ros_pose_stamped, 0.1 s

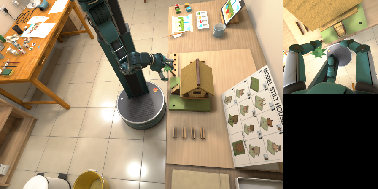R 326 271 203, -3 36 -93, 26 -90 -36, 63, tips 0 -40 152, 35 20 153, -34 20 152. Base. Camera 936 177 975, -55 -8 -83, 17 96 -20
pose: {position: {x: 0.3257, y: 0.2712, z: 0.2030}, orientation: {x: -0.974, y: -0.132, z: -0.011, w: 0.184}}
gripper: {position: 0.0627}
thumb: {thumb_x: 0.0000, thumb_y: -0.0398, thumb_z: 0.1523}
index: {index_x: 0.0346, index_y: 0.0200, index_z: 0.1526}
middle: {middle_x: -0.0339, middle_y: 0.0196, middle_z: 0.1521}
base: {forward: 0.0000, left: 0.0000, turn_left: 0.000}

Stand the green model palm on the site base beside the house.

pose: {position: {x: 0.2914, y: 0.2748, z: 0.2129}, orientation: {x: -0.981, y: -0.072, z: 0.049, w: 0.174}}
gripper: {position: 0.0629}
thumb: {thumb_x: 0.0000, thumb_y: -0.0403, thumb_z: 0.1522}
index: {index_x: 0.0347, index_y: 0.0200, index_z: 0.1525}
middle: {middle_x: -0.0343, middle_y: 0.0195, middle_z: 0.1521}
base: {forward: 0.0001, left: 0.0000, turn_left: 0.000}
